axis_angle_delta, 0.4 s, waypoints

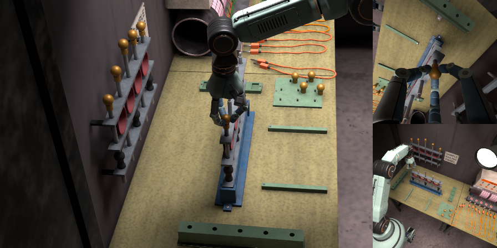R 579 101 293, 1 0 -100, 100 -1 1, 18, tips 0 -16 145, 15 8 145, -16 9 145. Base. Camera 385 1378 1319, 18 -76 -63, -98 -17 -8

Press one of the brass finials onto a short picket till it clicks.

position: 0.1 0.0 0.2; rotation: -0.15 0.98 0.11 0.7; gripper: 2.5; thumb: 0.0 -0.5 0.0; index: 0.4 0.2 0.0; middle: -0.3 0.2 0.0
base: 0.0 0.0 0.0
